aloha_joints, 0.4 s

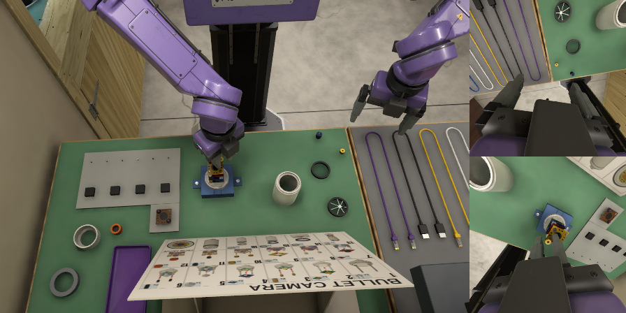R joints 131 16 39 103 -34 -62 35, 477 -96 113, 0 0 -100, 59 -81 0, 20. L joints 145 52 35 119 -42 -84 48, 440 252 174, 0 0 -100, -39 -92 0, 94. Torso joints 766. Base. Camera 833 -86 796, -46 3 -89, 6 100 0
[2.523, 0.913, 0.607, 2.069, -0.733, -1.459, 0.839, 1.00, 2.281, 0.287, 0.680, 1.804, -0.600, -1.081, 0.616, 0.21, 0.766, 0.000, 0.000, 0.000]

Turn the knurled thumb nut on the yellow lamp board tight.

[2.524, 0.912, 0.607, 2.069, -0.732, -1.460, 0.839, 1.00, 2.115, 0.447, 0.886, 1.805, -0.781, -1.275, -0.273, 0.21, 0.766, 0.000, 0.000, 0.000]
